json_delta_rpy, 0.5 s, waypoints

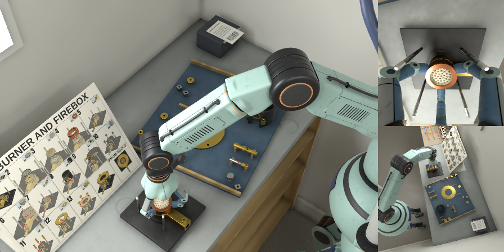R 425 421 55, 1 -1 -100, -87 50 -1, 54, tips 0 -34 139, 30 18 138, -30 18 138. Base. Camera -48 901 1229, 39 -49 -78, -79 -61 0

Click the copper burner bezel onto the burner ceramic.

{"arm": {"position": {"x": 0.1, "y": -0.4, "z": -19.6}, "rotation": {"roll": -0.3, "pitch": 0.1, "yaw": 0.0}, "grip": 0.28, "thumb": {"thumb_x": 0.0, "thumb_y": 10.1, "thumb_z": -2.1}, "index": {"index_x": -16.0, "index_y": -10.0, "index_z": -7.0}, "middle": {"middle_x": 15.9, "middle_y": -10.1, "middle_z": -7.0}}, "base": {"forward": -0.8, "left": 0.2, "turn_left": 0.0}}
